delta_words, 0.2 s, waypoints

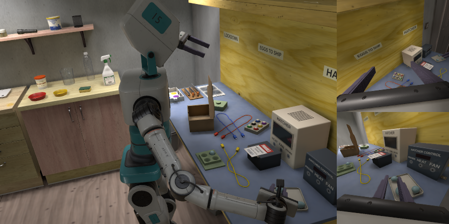R 361 791 877, 36 38 85, 87 20 -45, 32. L 165 374 1541, 88 42 -23, -31 12 -94, 128. Base. Camera 859, -4 43 90, 100 9 0

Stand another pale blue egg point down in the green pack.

R right 14 down 8 near 19 cw 1 tipleft 1 L right 0 B500500500
